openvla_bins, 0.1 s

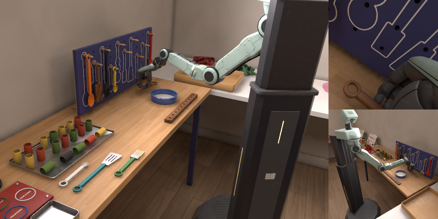R -132 -149 1970, -11 90 41, -90 -27 34, 11, tips 20 43 147, 31 73 149, 8 72 149, -14 52 68. Base. Camera 744, 5 -91 -42

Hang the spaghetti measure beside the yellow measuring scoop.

126 122 122 126 121 147 0 128 128 128 128 128 128 128 128 128 128 128 128 128 128 128
